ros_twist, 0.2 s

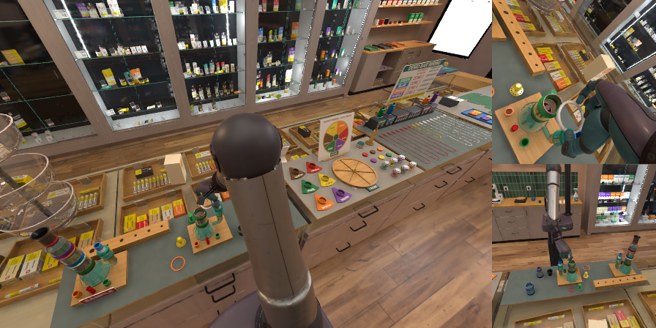R 530 62 218, 0 0 -100, 87 50 0, 32, tips 15 15 110, 16 78 110, 6 45 63, -10 43 56, -22 41 51. Base. Camera 19 120 866, 68 -31 -66, -41 -91 0

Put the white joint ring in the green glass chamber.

twist: {linear: {x: 0.006, y: 0.102, z: -0.090}, angular: {x: 0.00, y: 0.00, z: 0.00}}
gripper: {position: 0.017}
thumb: {thumb_x: 0.000, thumb_y: 0.000, thumb_z: 0.000}
index: {index_x: 0.000, index_y: 0.000, index_z: 0.000}
middle: {middle_x: 0.000, middle_y: 0.000, middle_z: 0.000}
ring: {ring_x: 0.000, ring_y: 0.000, ring_z: 0.000}
little: {little_x: 0.000, little_y: 0.000, little_z: 0.000}
cmd_vel: {linear: {x: 0.000, y: 0.000}, angular: {z: 0.00}}
